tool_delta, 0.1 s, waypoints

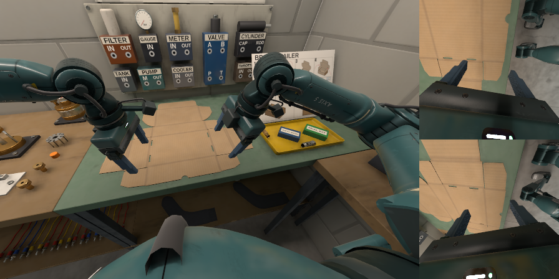R 47 281 304, -33 93 15, 39 28 -88, 89. L -200 294 262, 9 99 10, 2 10 -99, 92. Base. Head -13 42. Camera 396, 0 67 74, 100 0 0

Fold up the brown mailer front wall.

R469527530515489516451 L531504551491489478499 B501499500 E496500
